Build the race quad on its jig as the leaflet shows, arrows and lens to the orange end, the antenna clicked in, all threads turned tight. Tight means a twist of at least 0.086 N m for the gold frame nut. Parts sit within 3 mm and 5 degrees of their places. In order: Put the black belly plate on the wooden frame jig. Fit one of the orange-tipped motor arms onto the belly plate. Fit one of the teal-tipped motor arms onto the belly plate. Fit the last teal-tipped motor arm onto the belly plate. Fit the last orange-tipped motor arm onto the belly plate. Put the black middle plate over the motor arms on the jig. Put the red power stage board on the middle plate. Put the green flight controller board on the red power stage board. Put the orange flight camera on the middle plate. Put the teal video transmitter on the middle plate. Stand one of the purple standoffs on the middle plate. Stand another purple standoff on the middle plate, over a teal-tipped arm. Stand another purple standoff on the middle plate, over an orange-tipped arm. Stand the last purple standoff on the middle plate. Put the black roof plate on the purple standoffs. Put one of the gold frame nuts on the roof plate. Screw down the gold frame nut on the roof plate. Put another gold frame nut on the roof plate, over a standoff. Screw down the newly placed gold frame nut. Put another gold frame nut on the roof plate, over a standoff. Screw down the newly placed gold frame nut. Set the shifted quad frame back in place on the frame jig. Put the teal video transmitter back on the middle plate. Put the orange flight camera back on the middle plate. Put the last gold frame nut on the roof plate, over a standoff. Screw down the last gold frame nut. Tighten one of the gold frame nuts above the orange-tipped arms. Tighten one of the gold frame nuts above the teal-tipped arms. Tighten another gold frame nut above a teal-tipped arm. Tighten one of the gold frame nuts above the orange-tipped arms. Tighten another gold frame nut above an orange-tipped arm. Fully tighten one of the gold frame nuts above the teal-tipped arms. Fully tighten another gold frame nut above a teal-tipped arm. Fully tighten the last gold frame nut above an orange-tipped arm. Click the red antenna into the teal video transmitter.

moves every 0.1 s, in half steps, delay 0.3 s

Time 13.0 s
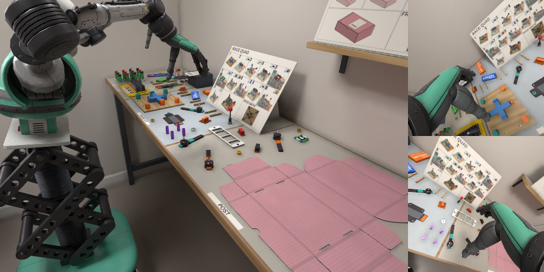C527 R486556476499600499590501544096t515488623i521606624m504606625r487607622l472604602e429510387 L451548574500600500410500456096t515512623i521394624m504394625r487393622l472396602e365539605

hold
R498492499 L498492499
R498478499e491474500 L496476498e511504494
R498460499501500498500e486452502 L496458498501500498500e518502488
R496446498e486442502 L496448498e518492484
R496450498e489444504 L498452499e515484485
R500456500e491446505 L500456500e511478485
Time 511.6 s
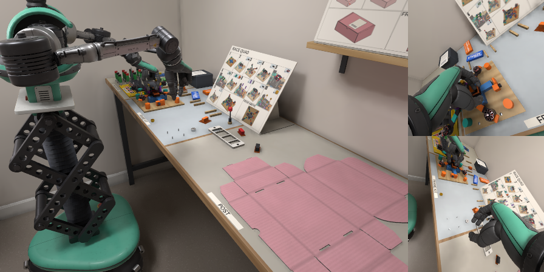C527 R477573476500600500521500598023t515528624i523566625m506566625r490541566l479539560e410527398 L438597570501600500415501448022t515471624i524435626m507435625r490460566l479461560e365548626

Lt500496500i500503500m500504500
L500500500t500498499i499500500m500501499
Lt500494498i499503499m499504498r500500498l500499498
L500498500500518500500t501490497i499505499m499505498r500500497l501500497
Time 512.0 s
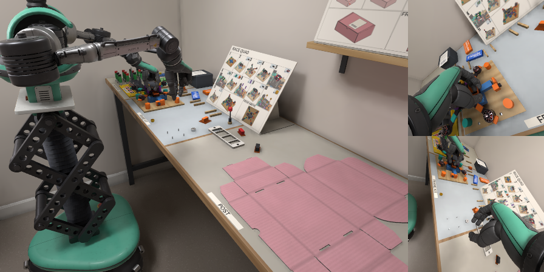C527 R477573476500600500521500598023t515528624i523566625m506566625r490541566l479539560e410527398 L438598570500600500414500448010t515466624i524442625m507441625r490460566l479461560e365548626

L500498500500540500500i499505499m499505499r500500497l501499497
L500500500500568500500r500500497l501499497
L500500500500590500500t499507502i501497501m501497502r500500502l500500502e439470534
L499498502500602500500t499506502r500500502l500501504
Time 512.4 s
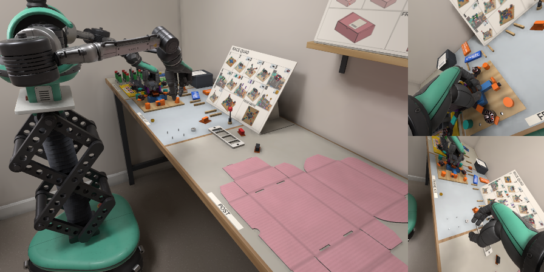C527 R477573476500600500521500598023t515528624i523566625m506566625r490541566l479539560e410527398 L438598570500600500410500456000t516458622i523446624m506446623r490460564l479461557e364548626

L499498502498604499500e460464520
L500500500497598501500t500502501r500500501l500500501
L502496501498590499500r500500501
L503496499498586499500
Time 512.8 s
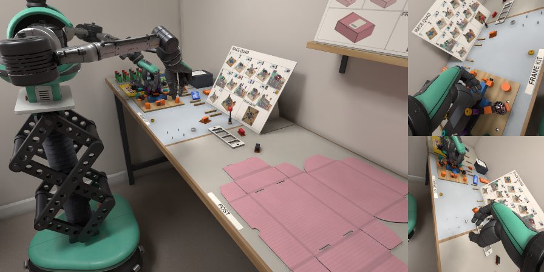C527 R476573476500600500521500598023t515528624i523566625m506566625r490541566l479539559e410527398 L438598570499600501402499520003t515462624i524444625m507444625r490460565l479461559e354542632

L503496499498588499500e531502489
L500500500498592499500
L500498500498598499500
L500500500498604499500
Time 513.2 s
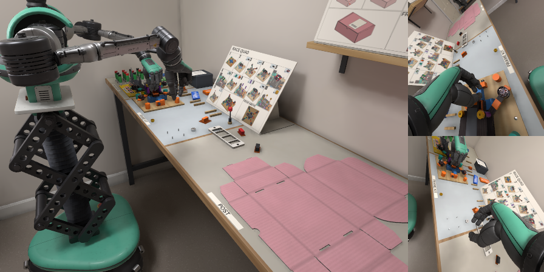C527 R477573476500600500521500598023t515528624i523566625m506566625r490541566l479539560e410526398 L438598570500600501435499576005t515463624i524443625m507444625r490460566l479461559e353539633

L501500498500606500500e583508454
L501500498500604500500
L500500500502588501500
L500500500502564501500
